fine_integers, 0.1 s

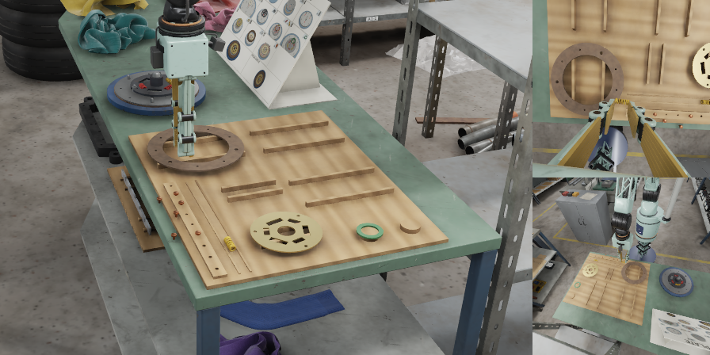R 606 328 100, 1 0 -100, 57 -82 1, 33. Base. Camera 1235 -1117 919, -26 83 -50, 95 32 4
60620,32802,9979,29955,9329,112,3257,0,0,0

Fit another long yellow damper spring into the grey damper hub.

57134,37380,10235,30387,7921,21,0,4,-2,0
